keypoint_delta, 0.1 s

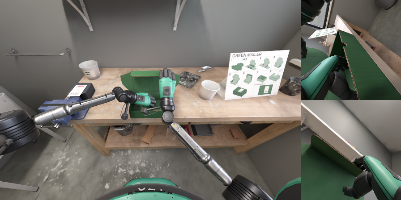R 62 301 456, 3 23 97, -1 -97 23, 53, tips 15 14 124, 21 82 126, 4 82 126, -12 82 122, -28 82 109. L -32 485 426, 2 87 49, -100 3 -2, 77, tips 15 -1 124, 21 -93 125, 4 -92 125, -13 -92 122, -28 -94 107. Base. Head 0 43. Camera 503, 0 71 70, 100 0 0

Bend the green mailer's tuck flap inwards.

R500515508501503493501533496t501499500i500492500m500496500r500498500l500499500 L499517501510501495481505494t509492501i504509502m500501500r500500500l500500501
